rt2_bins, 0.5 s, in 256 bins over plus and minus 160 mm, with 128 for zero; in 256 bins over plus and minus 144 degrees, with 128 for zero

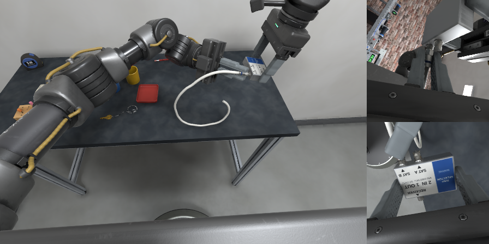R 491 -228 1044, 0 22 -98, 100 -1 0, 74. L 466 -174 1048, -67 -73 10, 35 -19 92, 10. Camera 122 -5 1343, 57 -3 -82, -6 -100 0

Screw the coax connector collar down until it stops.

0 128 128 128 128 128 128 105 127 127 129 130 96 121 254
